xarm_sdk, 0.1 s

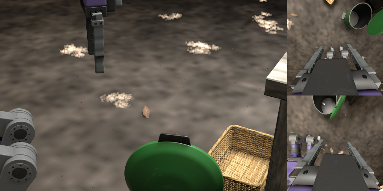R 345 -413 832, 0 0 -100, 0 -100 0, 80. L 468 2 827, 0 0 -100, 0 -100 0, 80. Camera 231 -1235 1204, 22 84 -49, 97 -25 0
right.set_servo_cartesian([345.0, -413.5, 831.6, 180.0, 0.0, 0.0])
right.set_gripper_position(850)
left.set_servo_cartesian([468.2, 1.6, 827.0, 180.0, 0.0, 0.0])
left.set_gripper_position(850)

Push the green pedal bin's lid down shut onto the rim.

right.set_servo_cartesian([349.7, -412.3, 822.6, 179.9, -2.5, -1.0])
left.set_servo_cartesian([468.3, 1.7, 826.7, 180.0, 0.0, 0.0])
